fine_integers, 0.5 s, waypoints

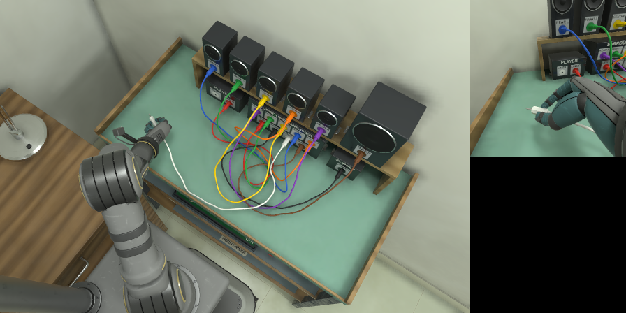R 412 331 66, 34 68 -65, 89 -45 0, 2, tips 13 28 104, 13 48 105, 6 38 54. Base. Camera 111 -148 1062, 32 21 -92, 56 -83 0
41186,33073,6613,-21357,-13182,-9870,217,1320,2804,10398,1334,4811,10524,584,3750,5352,0,0,0

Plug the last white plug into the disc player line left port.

45054,30187,7714,-25019,-8560,-11606,15,1413,3234,10284,1453,4421,10427,585,3746,5408,0,-15,-3
